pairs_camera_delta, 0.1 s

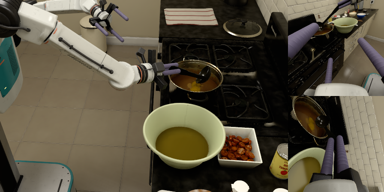R 116 -100 1216, 78 -15 61, 1 -97 -25, 11. L -116 -295 1505, 62 62 -48, -76 30 -58, 116. Camera 989, 1 -77 -64

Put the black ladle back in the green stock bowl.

R: position x=+0 y=+6 z=-11 rotation rx=+13.8 ry=-0.5 rz=+16.4 grip=-11 | L: position x=+0 y=+0 z=+0 rotation rx=+0.1 ry=+0.0 rz=-0.1
